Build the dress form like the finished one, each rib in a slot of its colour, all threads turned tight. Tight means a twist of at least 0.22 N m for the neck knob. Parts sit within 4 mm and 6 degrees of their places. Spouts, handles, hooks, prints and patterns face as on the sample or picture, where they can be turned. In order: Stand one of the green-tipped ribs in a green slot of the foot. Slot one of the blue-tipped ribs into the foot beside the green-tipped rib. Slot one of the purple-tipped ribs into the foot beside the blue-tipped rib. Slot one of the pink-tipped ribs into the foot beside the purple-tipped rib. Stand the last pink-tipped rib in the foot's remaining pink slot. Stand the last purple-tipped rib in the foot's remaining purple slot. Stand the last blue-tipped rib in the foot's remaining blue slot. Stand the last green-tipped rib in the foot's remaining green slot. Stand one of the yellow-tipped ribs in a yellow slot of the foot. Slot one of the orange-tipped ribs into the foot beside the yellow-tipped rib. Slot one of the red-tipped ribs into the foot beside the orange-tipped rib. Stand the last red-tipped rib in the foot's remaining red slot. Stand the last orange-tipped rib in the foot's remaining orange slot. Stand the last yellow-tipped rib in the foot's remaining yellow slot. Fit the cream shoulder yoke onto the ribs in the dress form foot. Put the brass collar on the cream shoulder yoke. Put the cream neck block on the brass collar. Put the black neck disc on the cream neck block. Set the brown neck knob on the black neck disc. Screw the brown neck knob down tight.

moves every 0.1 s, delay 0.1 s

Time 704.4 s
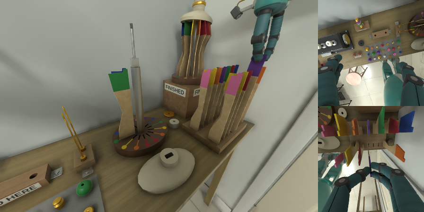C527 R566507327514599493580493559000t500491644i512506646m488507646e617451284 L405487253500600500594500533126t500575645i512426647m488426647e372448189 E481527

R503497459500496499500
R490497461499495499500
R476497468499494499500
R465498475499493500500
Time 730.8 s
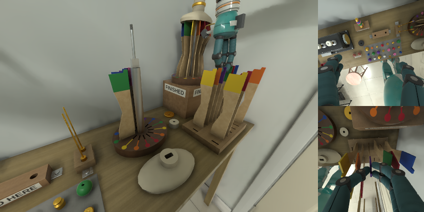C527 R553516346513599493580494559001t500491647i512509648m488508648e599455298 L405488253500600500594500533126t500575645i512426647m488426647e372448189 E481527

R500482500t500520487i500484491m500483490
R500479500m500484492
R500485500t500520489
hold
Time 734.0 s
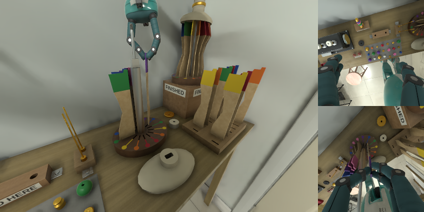C527 R487507339509598480600491501000t500492645i512507646m488507646e543455306 L405488253500600500594500533126t500575645i512426647m488426647e372448189 E481527

R491508504
R496506501
hold
hold
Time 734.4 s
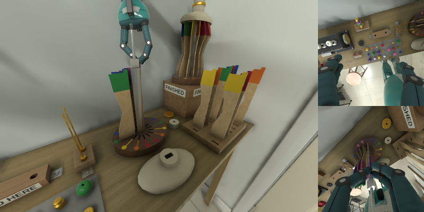C527 R482510341508598481600492501000t500492645i512507646m488507646e535457304 L405488253500600500594500533126t500575645i512426647m488426647e372448189 E481527

hold
R501500501
R502501502
hold
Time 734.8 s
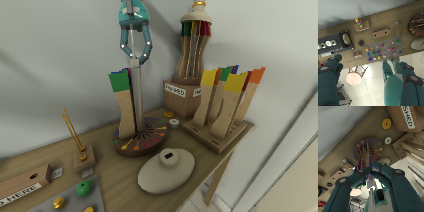C527 R482510341508598481600492501000t500492645i512507646m488507646e535457305 L405488253500600500594500533126t500575645i512426647m488426647e372448189 E481527

R501501500
R500503500
R500506500t500519490i500484492
R500505500
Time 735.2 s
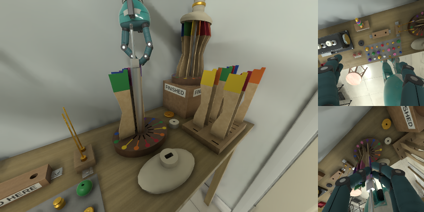C527 R483511341508598481600492501000t500492645i512507646m488507646e536458305 L405488253500600500594500533126t500575645i512426647m488426647e372448189 E481527

hold
hold
R500503499
R499507499
R499508499500500499500
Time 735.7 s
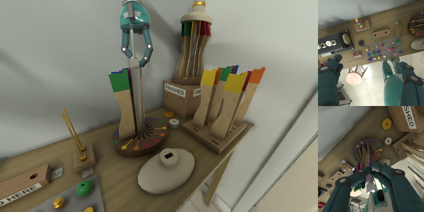C527 R483512341508598481600492501000t500492645i512507646m488507646e536459305 L405488253500600500594500533126t500575645i512426647m488426647e372448189 E481527

R499507499
R499504499
hold
hold
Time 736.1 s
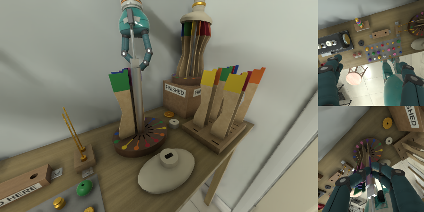C527 R482515341509598481600491501000t500492645i512507646m488507646e536460305 L405488253500600500594500533126t500575645i512426647m488426647e372448189 E481527

hold
R500502500t500510496i500492497m500492497
Rt500499500i500499500m500499500
R501497500t500499500i500501500m500501500
R502491500t500498500i500503500m500503500
R505482500501499500500t500498499i500503499m500503499
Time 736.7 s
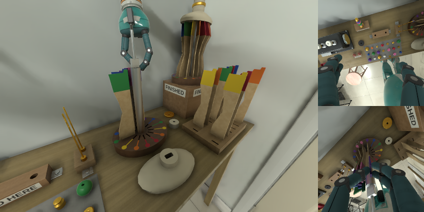C527 R483514341509598481600491501002t500489645i512509647m488508647e536460305 L405488253500600500594500533126t500575645i512426647m488426647e372448189 E481527

R511477500i500503500
R524480499500497499500t500498500m500503500
R537484498499495499500t500498501
R548489498500492500500m500502501
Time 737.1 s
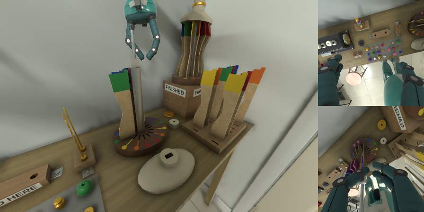C527 R490506341510598482599490504006t500488645i512512646m488511646e542455306 L405488253500600500594500533126t500575645i512426647m488426647e373448189 E481527

R553493498500489501500i500501500e556488502
R555496498500488501500m500501500
R555497499500488500500
R555499501501488500500
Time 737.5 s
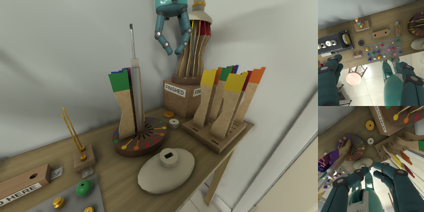C527 R513503340512598485598491520009t500486646i512512646m488512647e565450307 L405487253500600500594500533126t500575645i512426647m488426647e372448189 E481527

R555499502501488501500
R555500504500488501500
R555501506500488501500
R554502510501489501500
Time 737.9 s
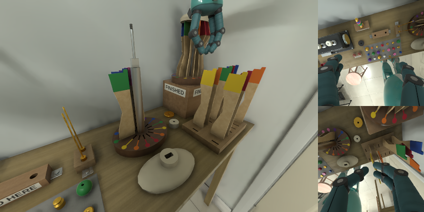C527 R534502341513598488593492535009t500486646i512513646m488513646e586449303 L405487253500600500594500533126t500575645i512426647m488426647e372448189 E481527

R552502515501489501500
R550503522500489501500e520502490
R546504527500490501500e511501494
R538506531501492500500
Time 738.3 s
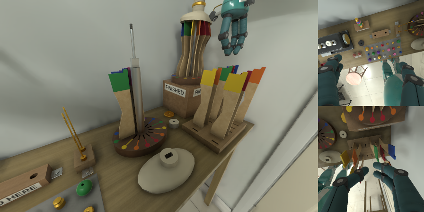C527 R557503348513599491586494550009t500486646i512513646m488513646e599450297 L405487253500600500594500533126t500575645i512426647m488426647e372448189 E481527

R530508531501493500500
R519512523500495499500
R509512514500497499500
R503508506
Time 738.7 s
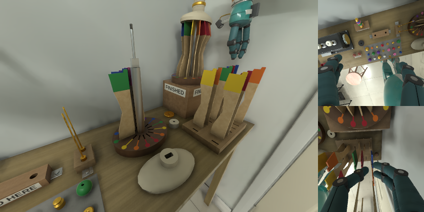C527 R571507361514599492581494559009t500486646i512513646m488513646e598453299 L405487253500600500594500533126t500575645i512426647m488426647e372448189 E481527

R501503502
R500500500501500500500
hold
hold
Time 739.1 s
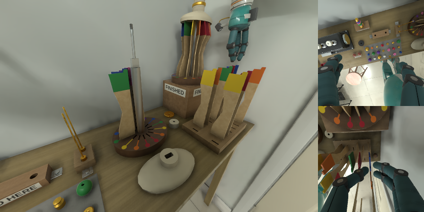C527 R571509362514599493580493559009t500486646i512513646m488513646e597454299 L405487253500600500594500533126t500575645i512426647m488426647e372448189 E481527

R499506500
R499512501
R500515501
R500514500
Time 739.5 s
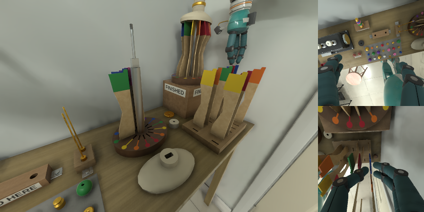C527 R571512362514599493580493559009t500486646i512513646m488513646e598455299 L405487253500600500594500533126t500575645i512426647m488426647e372448189 E481527

R500510500
R500506500
R500504500
hold
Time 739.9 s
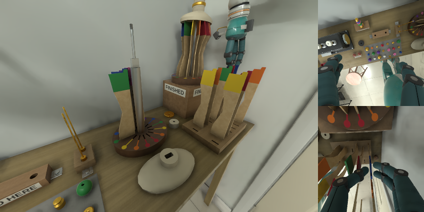C527 R571516362514599493580493559009t500486646i512513646m488513646e598457300 L405487253500600500594500533126t500575645i512426647m488426647e372448189 E481527

R500500500
hold
Rt500504500i500496500m500496500
Rt500505500
Rt500505500i500496500m500495500
Rt500505500i500495500m500495500
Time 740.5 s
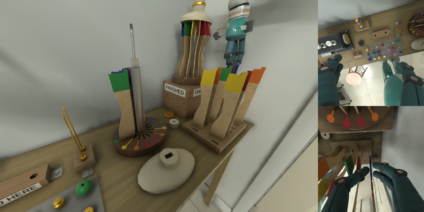C527 R571516362514599493580493559006t500488646i512511646m488511646e598457300 L405487253500600500594500533126t500575645i512426647m488426647e372448189 E481527

Rt500500499i500498500m500499500
Rt500508496i500495497m500495497
Rt500516491i500489494m500489494
Rt500522488i500485492m500485492
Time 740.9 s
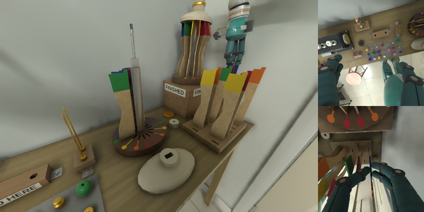C527 R571516362514599493580493559001t500490646i512509647m488509647e598457300 L405487253500600500594500533126t500575645i512426647m488426647e372448189 E481527

R500499500t500520489
R500493500
R500486500m500485493
R500481500
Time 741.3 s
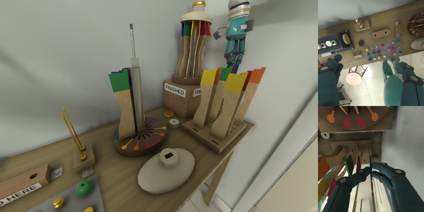C527 R571515362514599493580493559000t500493645i512508646m488508646e598457300 L405487253500600500594500533126t500575645i512426647m488426647e372448189 E481527

R500480500
R500487500
R500495500
hold
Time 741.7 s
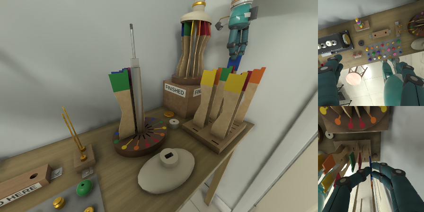C527 R571508362514599493580493559000t500493645i512508646m488508646e597454299 L405487253500600500594500533126t500575645i512426647m488426647e372448189 E481527

hold
R500498498500505500500
R502497495500511500500
R503496490500519500500
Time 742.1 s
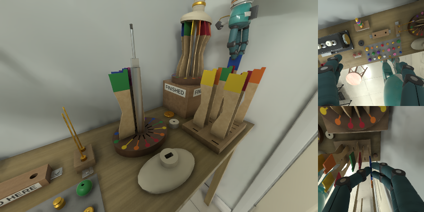C527 R571507362514599492582493557000t500493645i512508646m488508646e597454299 L405487253500600500594500533126t500575645i512426647m488426647e372448189 E481527

R504497486500524500500
R505498480500527499500
R505499474499528499500
R503498467499528500500
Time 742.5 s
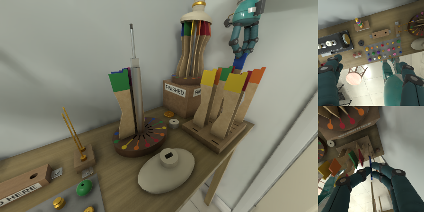C527 R573506355511599489596493527000t500493645i512508646m488508646e602453296 L405487253500600500594500533126t500575645i512426647m488426647e372448189 E481527

R500498460500528500500
R494498452500527500500e528490473
R489498448499525500500
R483497447499523500500
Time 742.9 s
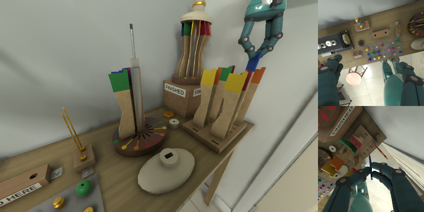C527 R572506338505599486599493486000t500493645i512508646m488508646e614450286 L405487253500600500594500533126t500575645i512426647m488426647e372448189 E481527

R478498449499520501500
R471498453499517501500
R464498458498515501500
R457499470498512501500
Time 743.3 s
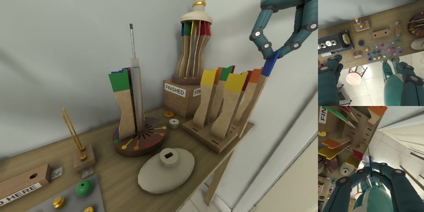C527 R563505316500599485590493458000t500493645i512508646m488508646e621448278 L405487253500600500594500533126t500575645i512426647m488426647e372448189 E481527

R453499483499509500500e478495522
R449499497499506500500e468495530
R446499509e460496534
R447501519
